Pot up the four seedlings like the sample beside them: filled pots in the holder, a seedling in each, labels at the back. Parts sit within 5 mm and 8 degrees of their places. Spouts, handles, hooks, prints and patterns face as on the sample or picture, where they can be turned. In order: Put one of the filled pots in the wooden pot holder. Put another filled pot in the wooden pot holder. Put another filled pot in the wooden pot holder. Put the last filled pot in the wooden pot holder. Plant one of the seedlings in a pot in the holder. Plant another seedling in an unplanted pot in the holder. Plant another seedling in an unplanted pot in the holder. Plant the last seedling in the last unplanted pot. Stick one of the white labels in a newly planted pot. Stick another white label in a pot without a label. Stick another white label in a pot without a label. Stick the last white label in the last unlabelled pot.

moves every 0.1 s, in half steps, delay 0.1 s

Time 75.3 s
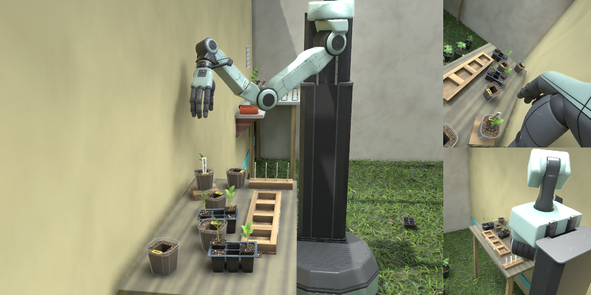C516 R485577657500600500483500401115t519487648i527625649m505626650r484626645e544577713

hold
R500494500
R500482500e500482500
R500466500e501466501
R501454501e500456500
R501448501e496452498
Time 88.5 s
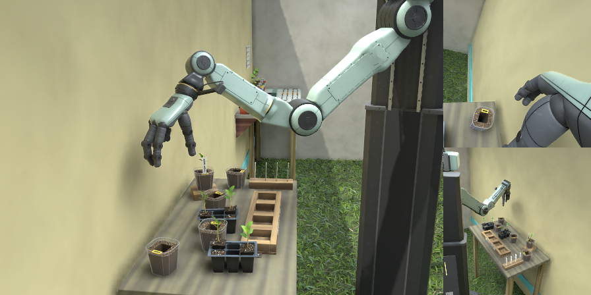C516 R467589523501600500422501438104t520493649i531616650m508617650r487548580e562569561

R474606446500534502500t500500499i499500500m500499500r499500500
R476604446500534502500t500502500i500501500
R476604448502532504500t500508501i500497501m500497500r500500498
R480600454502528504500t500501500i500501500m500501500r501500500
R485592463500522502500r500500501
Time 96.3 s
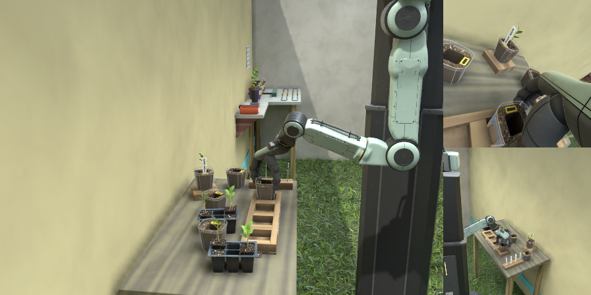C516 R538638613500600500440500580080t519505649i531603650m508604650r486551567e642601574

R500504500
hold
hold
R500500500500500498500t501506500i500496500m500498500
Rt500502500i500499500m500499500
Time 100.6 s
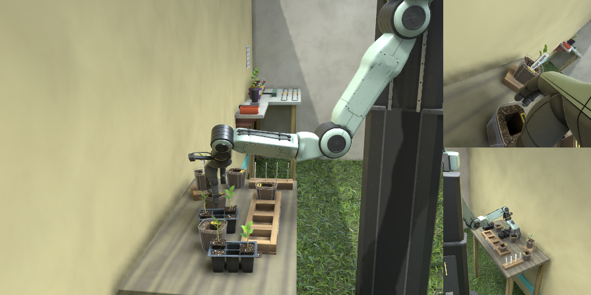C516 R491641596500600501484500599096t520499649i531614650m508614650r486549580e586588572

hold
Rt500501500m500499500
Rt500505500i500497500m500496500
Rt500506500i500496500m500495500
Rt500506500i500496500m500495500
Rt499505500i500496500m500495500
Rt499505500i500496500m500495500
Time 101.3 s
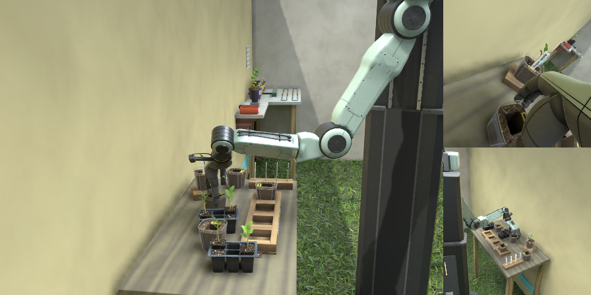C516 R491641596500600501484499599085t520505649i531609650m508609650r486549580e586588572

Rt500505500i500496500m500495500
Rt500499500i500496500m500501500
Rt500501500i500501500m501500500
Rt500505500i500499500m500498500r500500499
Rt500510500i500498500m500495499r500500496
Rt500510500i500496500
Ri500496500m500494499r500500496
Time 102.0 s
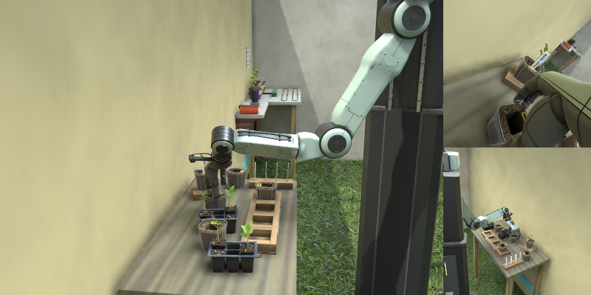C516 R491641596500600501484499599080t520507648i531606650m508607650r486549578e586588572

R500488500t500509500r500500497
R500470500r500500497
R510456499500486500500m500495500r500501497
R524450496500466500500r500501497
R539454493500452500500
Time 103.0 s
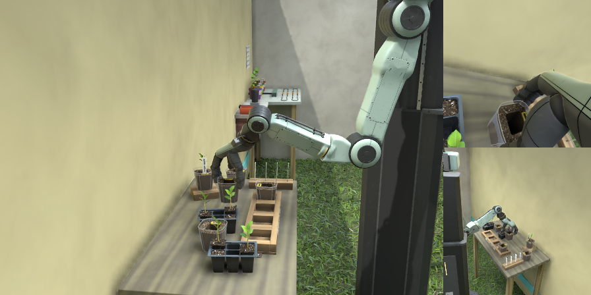C516 R507627593500600501421499561079t520508648i531605650m508607650r486551569e615599576

R549492492500434500500
R547494492500436500500
R547494492498436500500
R547492492498436498500
R549492492500434498500
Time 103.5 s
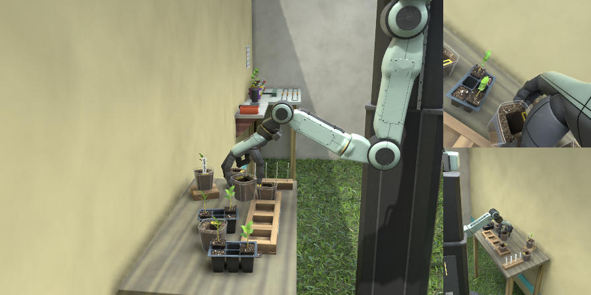C516 R520625591499600500400499503079t520508648i531605650m508607650r486551568e629600577

R549494492500432498500
R551502490498430498500
R551510490498430498500
R539520495500448498500
R520528498500474498500
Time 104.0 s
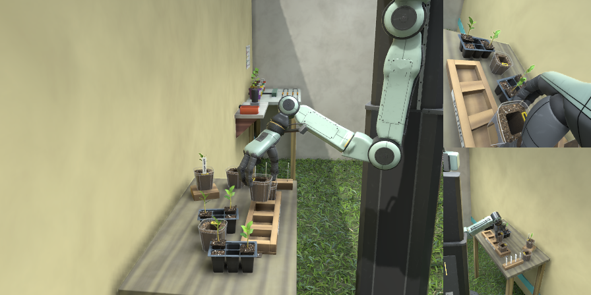C516 R533626588498600501416499445079t520508648i531605650m508607650r486551567e630601577

R508524499498490498500
hold
R500502500500500498500
R500500500
R500500500
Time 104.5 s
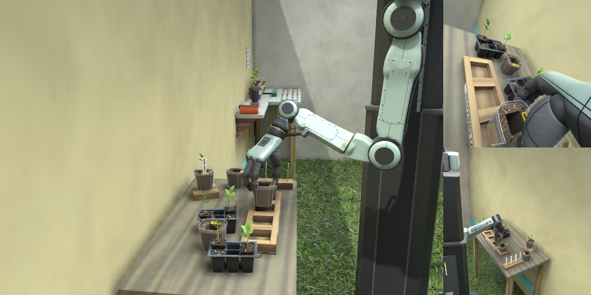C516 R534629588499600500419499441079t520508648i531605650m508607650r486551567e630601577

R504510500502500500500
R508522501504500500500
R508530499
R504532498
R500530500
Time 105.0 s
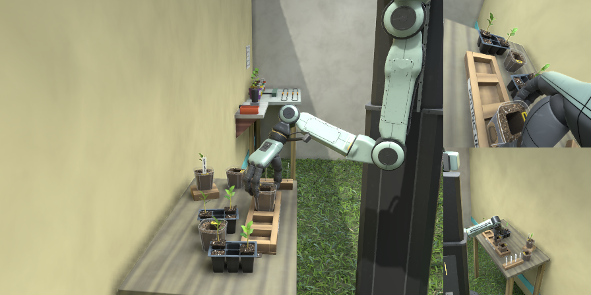C516 R535634588499600502419500441079t520508648i531605650m508607650r486551567e633601576

R500524500
R500514500
hold
hold
hold
hold
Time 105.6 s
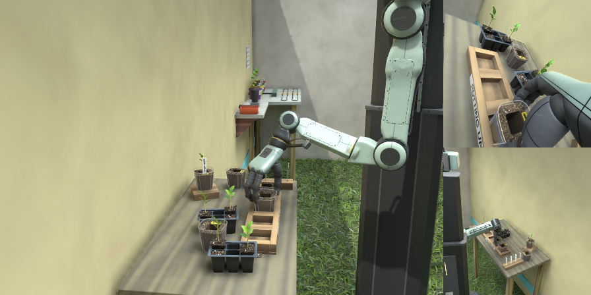C516 R535639588499600502419500441079t520508648i531605650m508607650r486551567e634601576

R500500500t500506500i499498500m500497500
Rt500501500i500499500m500499500
Rt500499500i500501500m500501500
hold
Rt500499500i500501500m500501500
Rt500499500i500502500m500501500
Rt500496500i500504500m500504500
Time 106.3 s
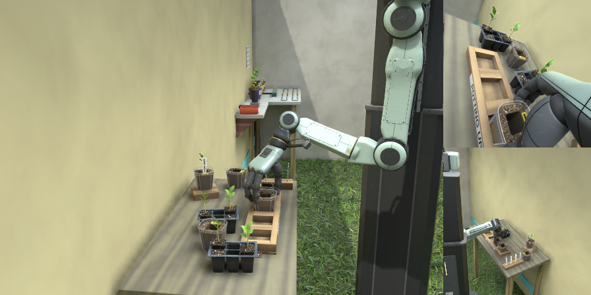C516 R535639588499600502419500441083t519505648i531607650m508608650r486551567e634601576

Rt500492500i500507500m500507500r500498505
Rt500494500m500505500r500499506
Rm500502500r500499506
Rr500499507
hold
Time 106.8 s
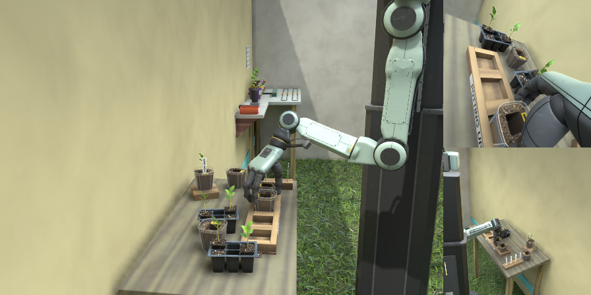C516 R535639588499600502419500441096t519499648i531614650m508614650r486550574e634601576

R500494500r500499504
R500480500
R498460504500504500500r500500501
R494438518500518500500
R489436533500534500500
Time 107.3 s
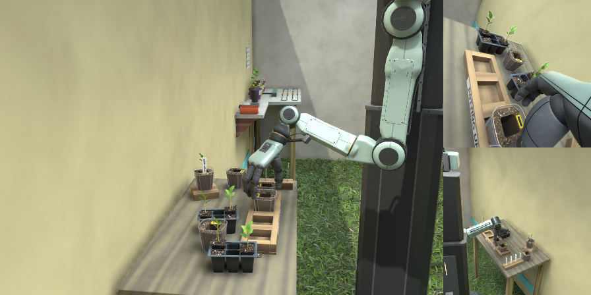C516 R535630590499600502416500446097t519498648i531614650m508614650r486549579e632601576

R483460553500554500500
R478484566498568500500
R478494570498572500500
R476496572500572500500
R476496570502572500500
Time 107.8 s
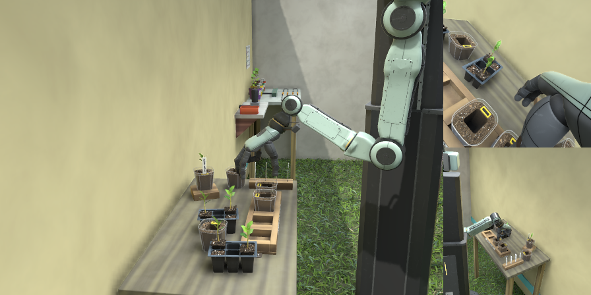C516 R530624605500600500400500497097t519498648i531614650m508614650r486549579e632601577

R476496570502574500500
R476498570502572500500
R476498570502572500500
R476498570502574500500
R476498572502574500500
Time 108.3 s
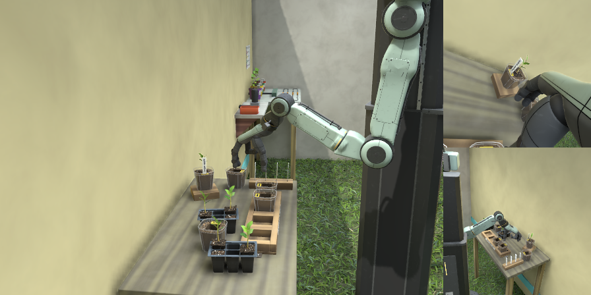C516 R523623627500600499426501568097t519498648i531614650m508614650r486549579e622600581

R476498570502572498500
R476496570502572498500
R476496570502572500500
R476498570502572500500
R478498570502572498500
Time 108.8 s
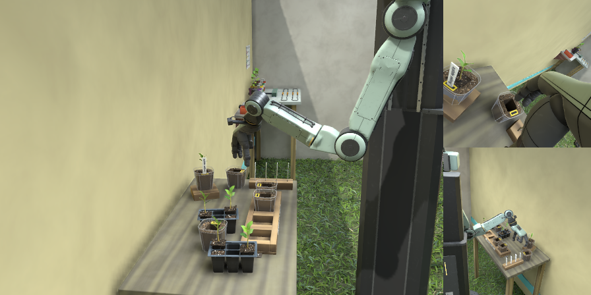C516 R516622646499600499486501599097t519498648i531614650m508614650r486549579e601594588

R478500570502572498500
R478508564502566500500
R483518553500554500500
R491526531500532498500
R497526512500512500500
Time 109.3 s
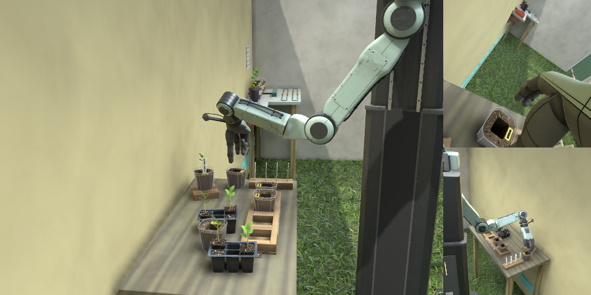C516 R511626661500600499539500592097t519498648i531614650m508614650r486549579e582582598

R500514502502502500500
R500504498502500500500
R500500498
R500500500
R500504500t500504500i500498500m500497500
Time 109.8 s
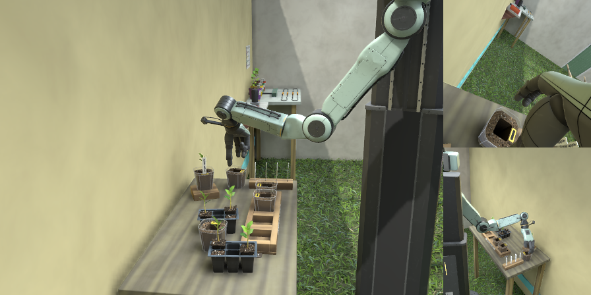C516 R511628662500600500540500592097t519498648i531614650m508614650r486549579e582582598

R500514500t500507500i500495500m500495500
R500528500m500495500
R500544500t500505500i500495500m500495500
R502552500i500499500m500499500
R500542500t500507500i499497500m500497500r500500498
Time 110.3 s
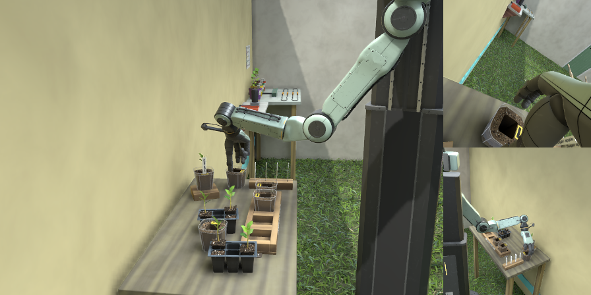C516 R511636662500600500540500592083t519506648i531608650m508608650r486549579e582582598

R500528500t500501500i500498500r500500501
R500512498t500499500i500498500r500500501
hold
hold
hold
Rt500503500i500497500m500498500
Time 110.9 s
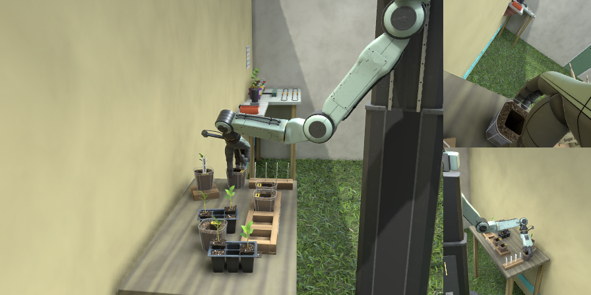C516 R511641661500600500540500592080t519507648i531606650m508606650r486549580e582583598

Rt500506500i500495500m500495500
Ri500495500m500495500
Rt500505500i500495500m500495500
Rt500500501i500499500m500499500
R500500500t500504500i500499500m500499500r500500499
Rt500509500i500497500m500497500r500500496
Rt501510499
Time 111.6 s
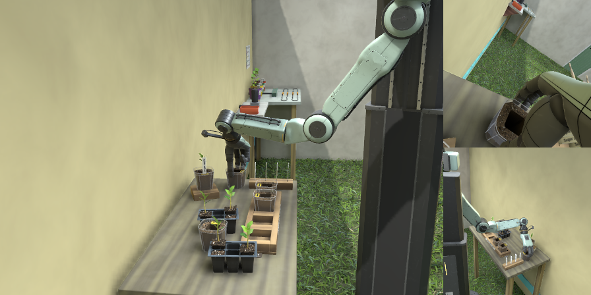C516 R511641661500600500540500592070t519512649i531601650m508601650r486549579e582583598

R500496500i499495500m500495499r500500496
R500480500r500500497
R500458496500496500500t500508500r500500497
R502432482500486500500r500501497
R505420468500476500500
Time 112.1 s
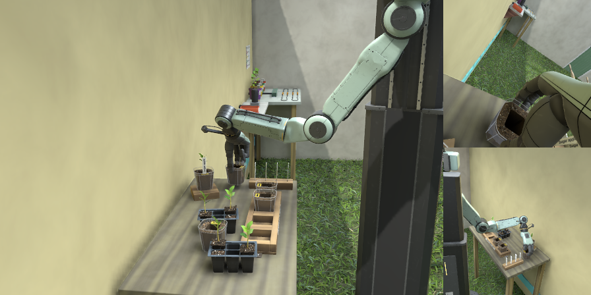C516 R511632660500600500536500593069t520513649i530600650m508600650r486549573e584584596

R508434451500462500500i500496500r500501497
R510458435500448500500
R511472423500438500500r500501497
R511478413500432498500
R512482407498428500500
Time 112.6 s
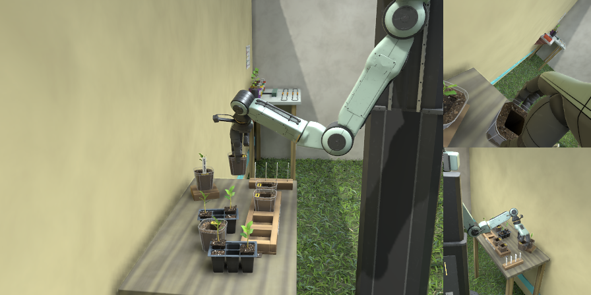C516 R514620642500600501486499599069t520513649i531600650m508600650r486551569e599593587

R512484405498424500500r500501499
R512484405500424500500
R510486405498424500500
R510486407498424500500
R512484407498424500500
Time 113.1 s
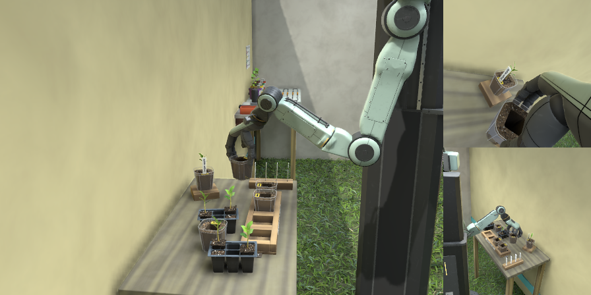C516 R517615616500600501424499565069t519513649i531600650m508600650r486552568e617599580

R512484405498424500500
R510484405496424500500
R510486405496424500500
R510484405498424500500
R510484405498424500500
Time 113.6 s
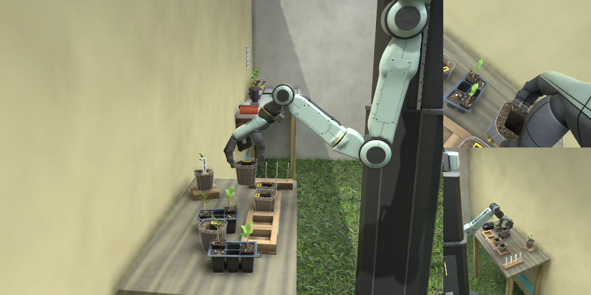C516 R520611589500600501400500498069t519513649i531600650m508600650r486552568e622600578

R510484405496424500500
R510486405496424498500
R510488405496424498500
R510490405496424498500
R510498405498424498500
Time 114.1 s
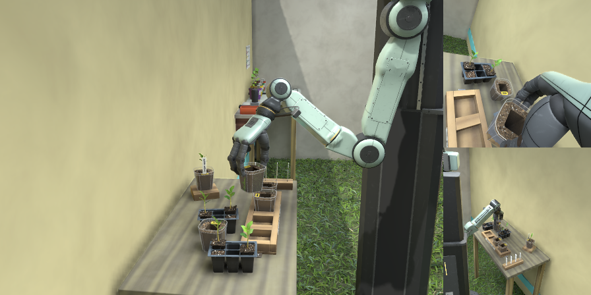C516 R523608566499600501422500438069t519513649i531600650m508600650r486552568e616599578

R510512405498426498500
R510532405498426498500
R509556416496434498500
R507580440496454498500
R505584466498474498500
